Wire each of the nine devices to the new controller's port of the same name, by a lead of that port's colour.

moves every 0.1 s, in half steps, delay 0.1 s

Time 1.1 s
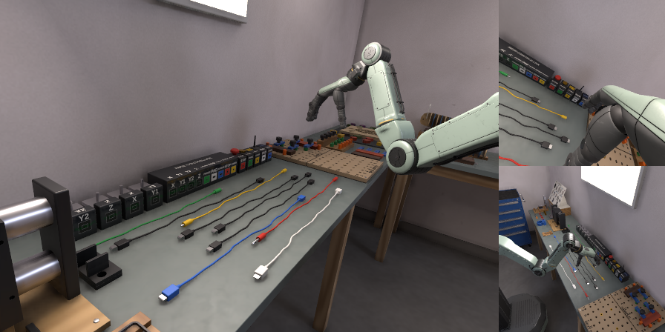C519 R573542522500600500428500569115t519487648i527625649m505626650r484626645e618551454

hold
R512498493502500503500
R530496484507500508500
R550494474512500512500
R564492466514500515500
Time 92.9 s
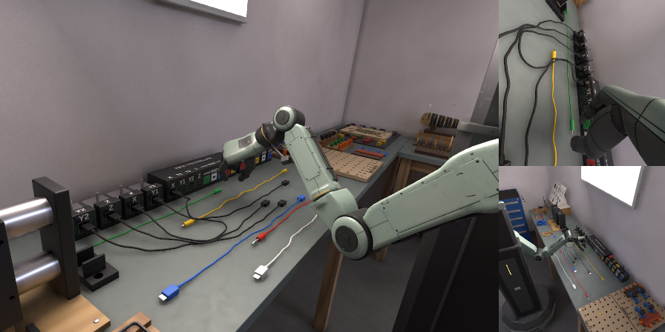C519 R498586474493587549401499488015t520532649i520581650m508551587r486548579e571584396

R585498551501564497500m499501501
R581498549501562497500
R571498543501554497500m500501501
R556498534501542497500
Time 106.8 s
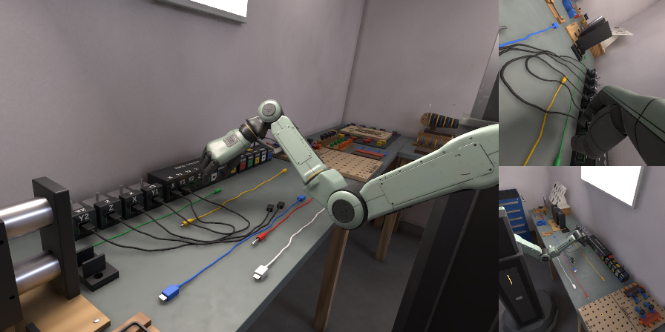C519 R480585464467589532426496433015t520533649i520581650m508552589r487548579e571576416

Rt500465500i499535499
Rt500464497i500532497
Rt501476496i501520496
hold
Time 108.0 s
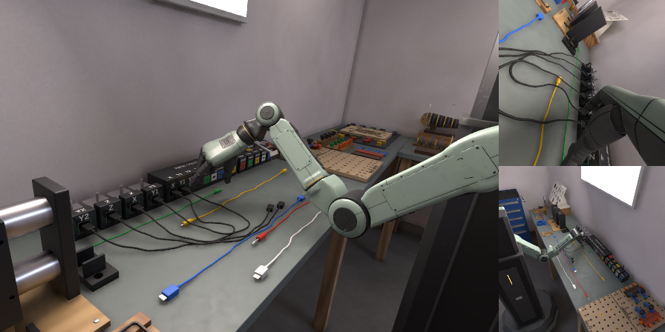C519 R478586459474591534414494450064t520499650i520612651m508552589r487548579e571579411

R478506445489564497500t499503499i499492500
R478506445489564497500t499507500i499490495
R477506446489566497500t500508499i500490489
R477506446489566497500t501509494i502491485
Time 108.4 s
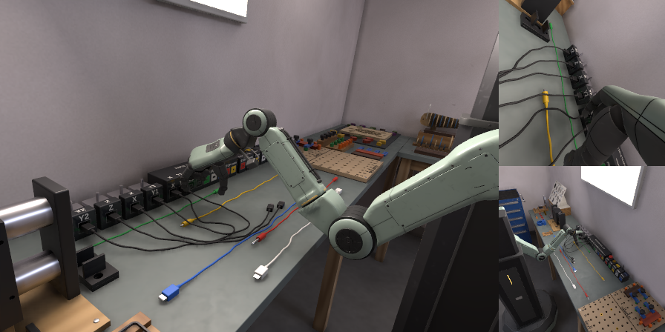C519 R474588448494594533400494497053t519505649i519601649m508552589r487548579e567584398

R478504445489564497500t501510487i502492486
R481504453491554496500t502511482i502491492
R485504464492542498500t502509486i502491497
R493502481495524499500t501509493i501494499
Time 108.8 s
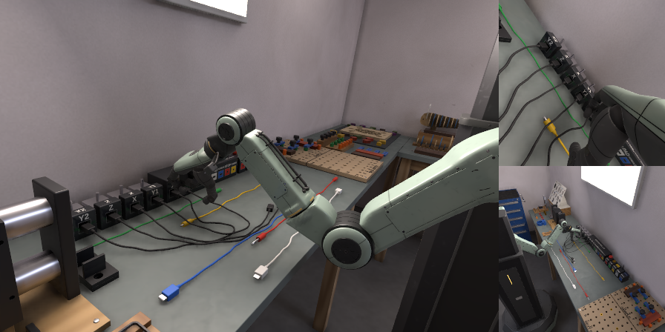C519 R470589436510597524410498544032t521519636i522588631m508552589r487548579e560582388

R499500494499508498500t500509498i500495500
Rt500508500i500496500
hold
Rt500501500
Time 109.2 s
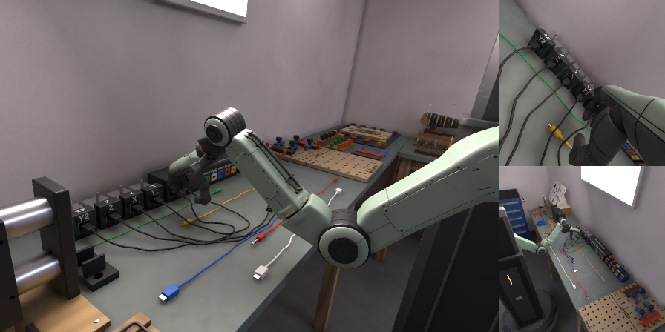C519 R469590433513597521416500554017t522531629i523580631m508552589r487548579e557580386

Rt500501500 B499500500
Rt500499499i500498499 B495500500
Rt501505498i501493498m500500498r500500498 B488500500
Rt500500499i500499500m500500501r500500501 B481500500
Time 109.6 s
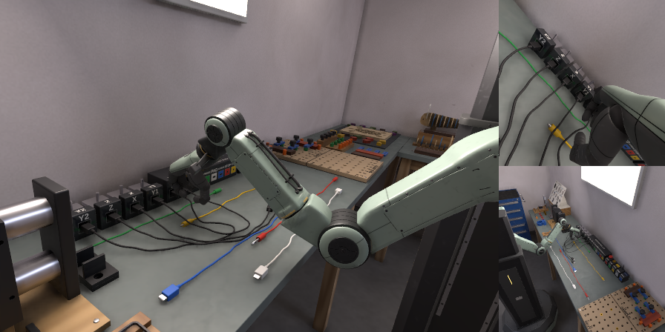C519 R469590434513597521415500553014t522533629i523579630m508552589r487548579e558580387

Rt500500501i500502501m500500501r500500501 B475500501
Rt500499501 B469500501
B464500501
B458500500
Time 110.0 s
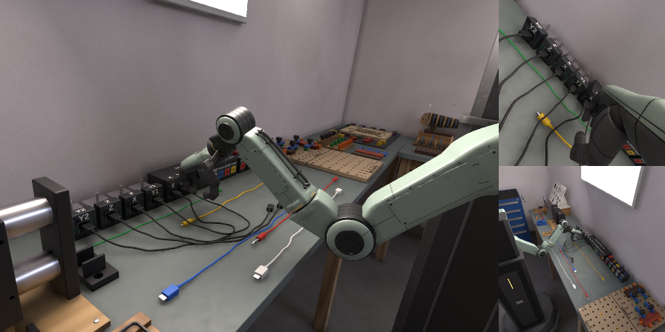C519 R476590442513597521415500553012t522534629i524578630m508552590r487548580e564580395

B453500500
B449500501
B446500501
B443500501
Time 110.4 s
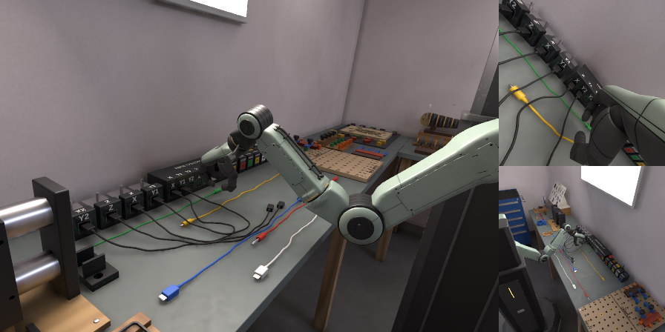C519 R487590459513597521415500553012t522534629i524578631m508552590r487549580e576580412

B440500501
B438500501
B437500501
B437500501
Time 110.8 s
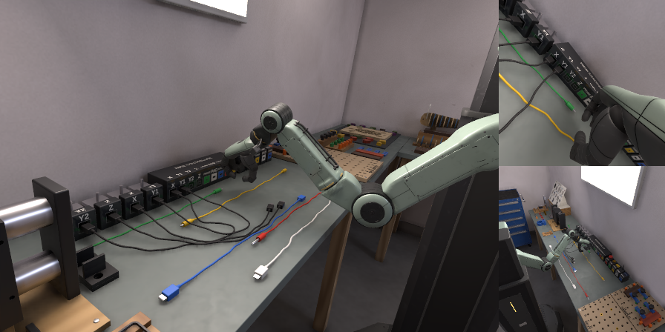C519 R502590480513597521415500553012t522534629i524578631m508552590r487549580e591580434

B437500501
B438500501
B440500501
B442500501
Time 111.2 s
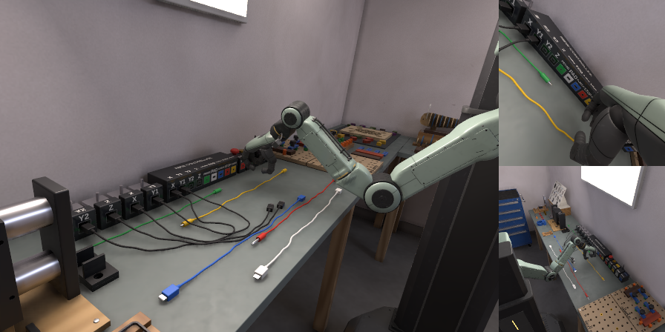C519 R518590503513597521415500553012t522534629i524578631m508552590r487549580e607580457

B445500500
B448500500
B452500501
B457500501
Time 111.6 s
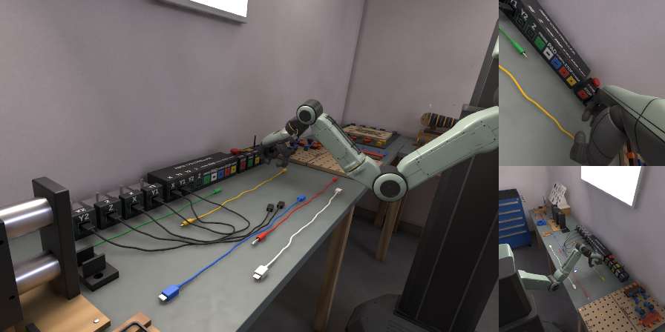C519 R532590523513597521415500553012t522534629i524578631m508552590r487549580e621580477

B463500500
B468500500
B474500501
B480500501
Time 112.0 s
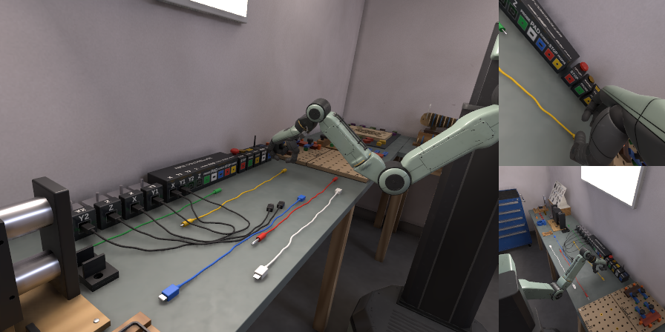C519 R542590537513597521415500552012t522534629i524578631m508552590r487549580e631580491

B486500500
B493500500
hold
hold
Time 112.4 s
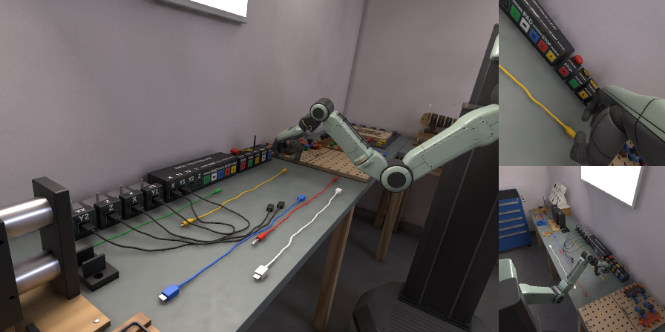C519 R545589543513597521415500552012t522534629i524578631m508552590r487549580e634580496

hold
hold
hold
hold
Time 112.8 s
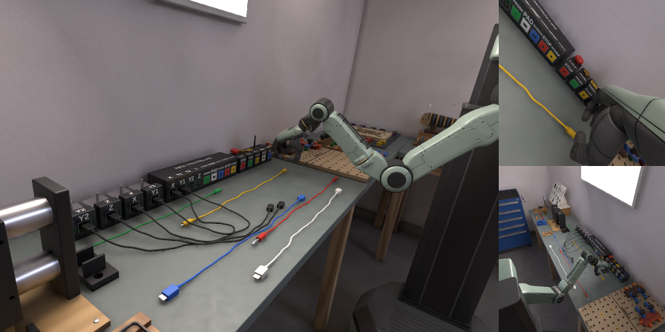C519 R545590542513597521415500552012t522534629i524578631m508552590r487549580e634580496

hold
R494516501
R489532505500502500500
R489536505
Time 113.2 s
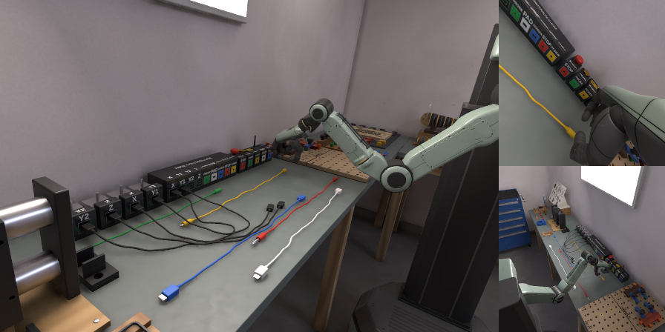C519 R545591542513597521415500552012t522534629i524578631m508552590r487549580e634580496

R490530503
R494518501
hold
R500500500
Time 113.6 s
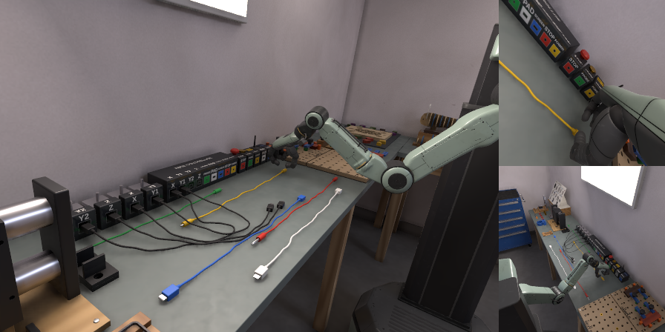C519 R543597543513597521415500553012t522534629i524578631m508552590r487549580e635581496

hold
R501502502
R509510511502502503500
R514520519504502507500
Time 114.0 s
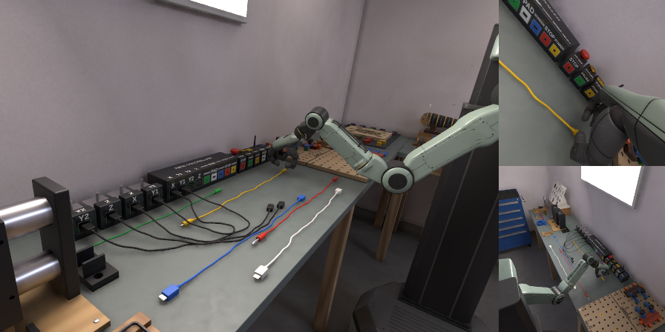C519 R543598544513597521415500553012t522534629i524578631m508552590r487549580e635581496

R514526519504500507500
R510526513503500505500
R506526506
R501522502
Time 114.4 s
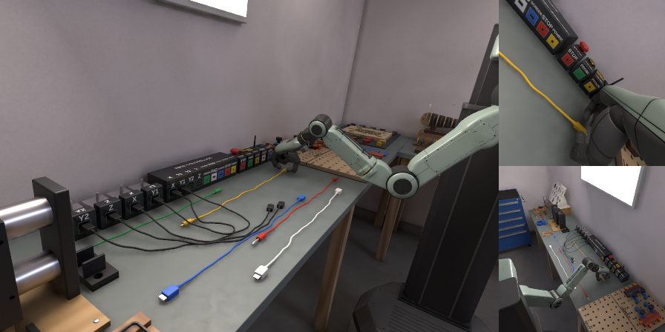C519 R545603547509597523416495554012t522534629i524578631m508552590r487549580e641585496

R500512500
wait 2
Rt500503500i500497500
Rt500504500i500495500
hold
